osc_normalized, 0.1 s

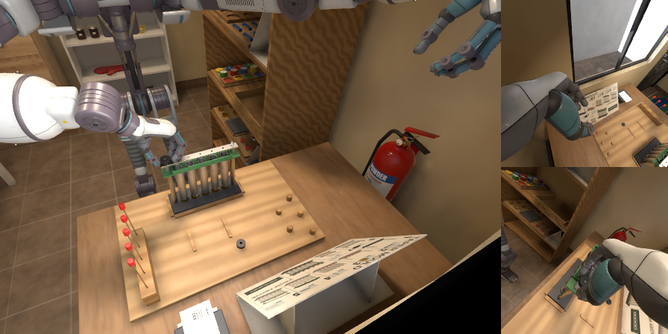R 512 12 247, 2 0 -100, -21 98 0, 30, tips 21 33 153, 34 83 154, 9 83 154. L 809 541 596, -26 -47 -85, -96 20 18, 42, tips 22 -27 153, 30 -89 155, 6 -89 154. Base. Camera 1145 -17 807, -63 32 -71, 41 91 4

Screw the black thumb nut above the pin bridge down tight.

[0.002, 0.001, 0.000, 0.004, 0.001, 0.098, 0.63, 0.000, 0.000, 0.000, 0.000, 0.000, 0.000, 0.000, 0.000, 0.000, 0.000, 0.000, 0.000, 0.000, 0.000, 0.000, 0.29, 0.000, 0.000, 0.000, 0.000, 0.000, 0.000, 0.000, 0.000, 0.000, 0.000, 0.000, 0.000]
